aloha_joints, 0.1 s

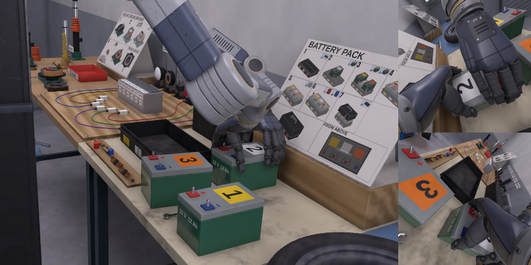R joints 47 43 -101 78 78 -52 -74, 409 -50 78, 11 2 -99, -15 99 0, 96, tips 17 -7 124, 21 107 122, 4 103 125, -13 103 121, -28 102 103. L joints 9 60 -102 43 121 -46 -67, 495 -33 78, -18 -3 -98, -14 99 0, 96, tips 14 6 124, 22 -108 123, 4 -104 125, -12 -104 121, -28 -102 103. Torso joints 732. Base. Camera -116 -1052 534, 38 87 -32, 92 -38 6
[0.163, 1.046, -1.782, 0.742, 2.119, -0.800, -1.166, 1.00, 0.014, 0.006, 0.124, 0.022, -0.108, 0.123, 0.004, -0.104, 0.125, -0.012, -0.104, 0.121, -0.028, -0.102, 0.103, 0.813, 0.748, -1.755, 1.367, 1.367, -0.906, -1.293, 1.00, 0.017, -0.007, 0.124, 0.021, 0.107, 0.122, 0.004, 0.103, 0.125, -0.013, 0.103, 0.121, -0.028, 0.102, 0.103, 0.732, 0.000, 0.000, 0.000]

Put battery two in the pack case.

[0.171, 1.064, -1.797, 0.775, 2.108, -0.790, -1.128, 0.84, 0.016, -0.030, 0.124, 0.020, -0.082, 0.128, 0.004, -0.095, 0.126, -0.012, -0.099, 0.123, -0.028, -0.102, 0.103, 0.827, 0.754, -1.764, 1.401, 1.347, -0.903, -1.258, 0.83, 0.016, 0.027, 0.124, 0.021, 0.088, 0.127, 0.004, 0.087, 0.125, -0.013, 0.093, 0.122, -0.028, 0.104, 0.102, 0.733, 0.000, 0.000, 0.000]
